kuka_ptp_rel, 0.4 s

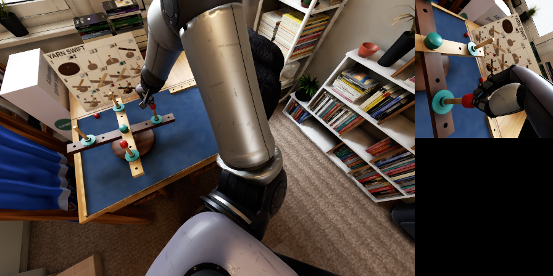R joints 149 12 -9 108 61 -4 -85, 537 -251 222, 3 -10 -99, 99 11 2, 0, tips 13 34 103, 19 46 104, 5 46 104, -8 34 51. Torso joints 751. Base. Head -52 59. Camera 87 -53 668, 32 -40 -86, -78 -62 0

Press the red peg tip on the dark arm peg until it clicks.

PTP_REL {A1 3.04, A2 -9.68, A3 -5.14, A4 -0.05, A5 1.25, A6 -8.50, A7 5.88}
GRIP(2.7)
SET_thumb({thumb_x -0.1, thumb_y -5.0, thumb_z 1.9})
SET_index({index_x 1.0, index_y 2.2, index_z 1.0})
SET_middle({middle_x -0.1, middle_y 2.7, middle_z 0.9})
SET_ring({ring_x 0.0, ring_y 1.0, ring_z -0.7})
